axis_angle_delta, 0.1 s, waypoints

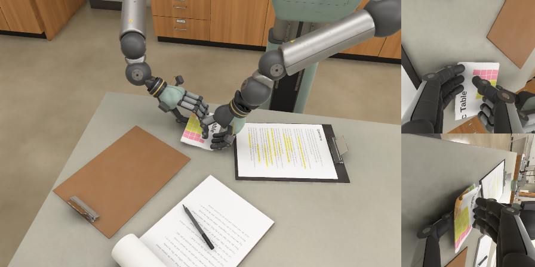R 467 -322 33, 9 79 -61, 8 60 79, 29, tips 0 -25 145, 23 23 146, 0 22 146, -23 22 146. L 528 -272 23, -2 -48 -88, -3 -88 48, 14, tips 0 17 145, 23 -15 146, 0 -15 147, -23 -15 147. Camera 1222 -184 781, -68 -12 -73, -17 99 0

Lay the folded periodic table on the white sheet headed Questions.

right position: 0.0 -0.2 0.0; gripper: 2.5; thumb: 0.0 0.3 0.0; index: 0.0 -0.1 0.0; middle: 0.0 -0.1 0.0; ring: 0.0 -0.1 0.0
left position: 0.0 0.1 -0.6; rotation: 0.48 0.88 0.05 0.3; gripper: 1.8; thumb: 0.0 0.0 0.0; index: 0.0 -1.0 0.3; middle: 0.0 -0.3 0.2; ring: 0.0 -0.5 0.1
